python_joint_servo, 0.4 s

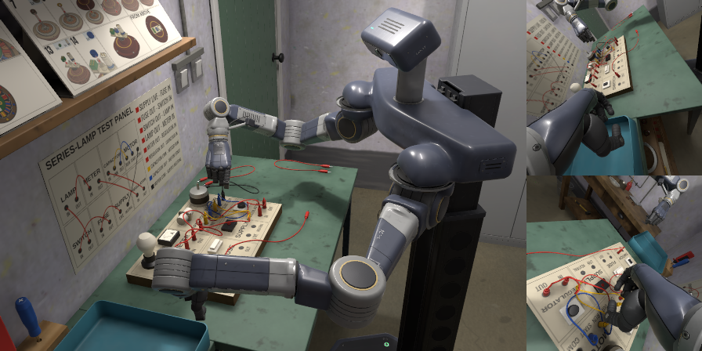R joints 54 67 -55 80 94 -103 -63, 479 -255 150, 1 0 -100, 6 100 0, 10, tips 18 29 107, 18 65 108, 6 44 75, -10 40 67, -22 39 60. L joints 44 88 -80 52 119 -94 -83, 554 259 159, 0 0 -100, 8 100 0, 10, tips 18 -30 106, 18 -65 108, 6 -44 75, -10 -40 66, -21 -39 59. Torso joints 573. Base. Camera 475 968 874, -8 -86 -50, -99 12 -5
right.servo_j([0.934, 1.164, -0.961, 1.402, 1.641, -1.791, -1.095])
right.gripper.move(0.010)
right.move_thumb(0.018, 0.029, 0.107)
right.move_index(0.018, 0.065, 0.108)
right.move_middle(0.006, 0.044, 0.075)
right.move_ring(-0.010, 0.040, 0.067)
right.move_little(-0.022, 0.039, 0.060)
left.servo_j([0.762, 1.535, -1.388, 0.910, 2.077, -1.635, -1.455])
left.gripper.move(0.010)
left.move_thumb(0.018, -0.030, 0.106)
left.move_index(0.018, -0.065, 0.108)
left.move_middle(0.006, -0.044, 0.075)
left.move_ring(-0.010, -0.040, 0.066)
left.move_little(-0.021, -0.039, 0.059)
torso.move(0.573)
base.move(0.000, 0.000, 0.000)

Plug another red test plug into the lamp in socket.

right.servo_j([1.073, 1.228, -1.196, 1.551, 1.866, -1.840, -1.360])
right.move_thumb(0.017, 0.029, 0.107)
right.move_index(0.017, 0.065, 0.108)
right.move_ring(-0.010, 0.040, 0.066)
right.move_little(-0.021, 0.039, 0.060)
left.move_middle(0.006, -0.043, 0.075)
